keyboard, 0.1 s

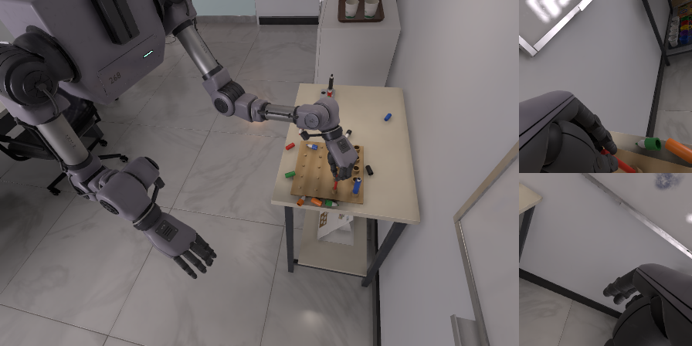R -236 641 296, 0 100 0, 88 0 -47, 96, tips 15 -12 123, 26 105 124, 5 106 125, -16 106 122, -40 102 103. L 184 744 582, 0 100 0, -52 0 85, 0, tips 15 -42 124, 21 -57 125, 5 -56 125, -11 -40 63, -27 -38 57. Base. Camera 849, -8 77 63, 100 10 0

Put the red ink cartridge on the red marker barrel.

L> r11 w2 thumb -1 1 0 index -1 2 -1 middle 0 1 -1 ring 0 0 -1
